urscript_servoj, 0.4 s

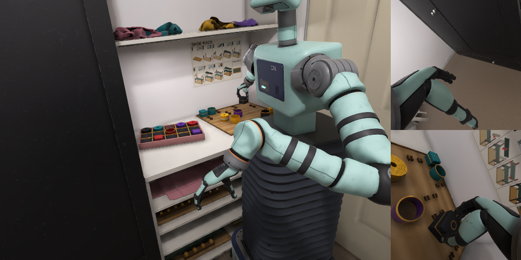R joints -50 11 71 111 71 -73 11, -94 -657 122, -18 -11 -98, 52 -85 0, 41, tips 13 11 104, 18 64 105, 3 64 105. L joints 10 55 -7 130 68 -98 69, 416 310 163, 0 0 -100, -100 0 0, 81, tips 13 10 103, 18 -89 104, 3 -90 105. Torso joints 269. Base. Camera 554 799 590, -18 -90 -40, -97 24 -9
servoj([-0.8782, 0.1936, 1.2427, 1.9386, 1.2328, -1.2672, 0.1849]) # right
rq_move(127) # right
set_thumb([0.013, 0.011, 0.104]) # right
set_index([0.018, 0.064, 0.105]) # right
set_middle([0.003, 0.064, 0.105]) # right
servoj([0.1799, 0.9633, -0.1183, 2.2675, 1.1797, -1.7101, 1.1957]) # left
rq_move(0) # left
set_thumb([0.013, 0.010, 0.103]) # left
set_index([0.018, -0.089, 0.104]) # left
set_middle([0.003, -0.090, 0.105]) # left
set_torso([0.269])
set_base([0.000, 0.000, 0.0000])

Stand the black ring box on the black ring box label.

servoj([-0.7875, 0.3019, 1.1312, 2.0308, 1.1760, -1.3433, 0.2905]) # right
rq_move(173) # right
set_thumb([0.014, 0.031, 0.101]) # right
set_index([0.018, 0.051, 0.103]) # right
set_middle([0.003, 0.056, 0.103]) # right
set_base([0.000, 0.000, 0.0001])
